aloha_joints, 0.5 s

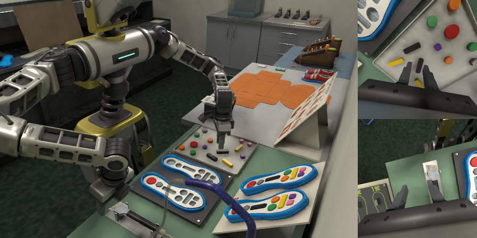R joints 91 66 -112 112 -86 83 -140, 326 -305 926, -29 -3 -96, -8 100 0, 50. L joints 41 48 -61 110 58 -90 94, 384 212 863, 0 0 -100, -66 75 -1, 29. Torso joints 478. Base. Camera 806 -603 1512, -53 68 -51, 79 61 -1
[0.719, 0.842, -1.062, 1.913, 1.014, -1.574, 1.640, 0.27, 1.586, 1.143, -1.958, 1.949, -1.507, 1.450, -2.440, 0.45, 0.478, 0.000, 0.000, 0.000]

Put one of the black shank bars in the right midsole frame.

[0.701, 0.882, -1.053, 1.877, 1.022, -1.530, 1.579, 0.27, 1.586, 1.143, -1.958, 1.949, -1.507, 1.450, -2.439, 0.45, 0.478, 0.000, 0.000, 0.000]
